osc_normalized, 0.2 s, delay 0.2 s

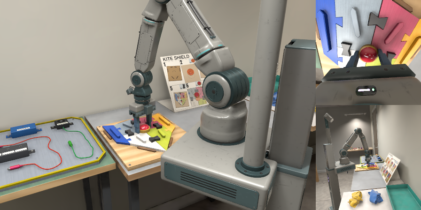R 428 -68 38, 1 0 -100, -21 -98 0, 56. Base. Camera -198 815 569, 49 -79 -37, -85 -52 -1

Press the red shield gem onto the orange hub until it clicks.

[0.000, 0.000, 0.003, 0.000, 0.000, 0.000, 0.15, 0.000, 0.000, 0.000]
